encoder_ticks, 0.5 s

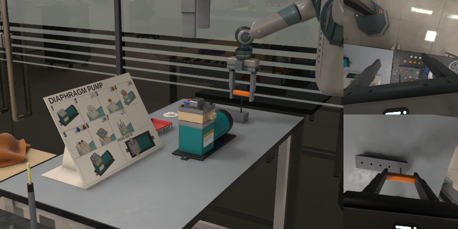R joints 95 92 -120 104 -97 66 123, 390 -632 110, 0 0 -100, -94 34 0, 79. L joints 8 121 13 117 127 -93 30, 377 459 533, 0 0 -100, 0 100 0, 128. Torso joints 809. Base. Camera 205 1347 640, 23 -93 -30, -97 -24 0
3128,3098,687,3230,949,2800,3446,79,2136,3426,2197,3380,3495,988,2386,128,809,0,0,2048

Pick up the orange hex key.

3163,3121,764,3300,957,2915,3452,69,2136,3425,2196,3379,3495,988,2385,128,809,0,0,2048
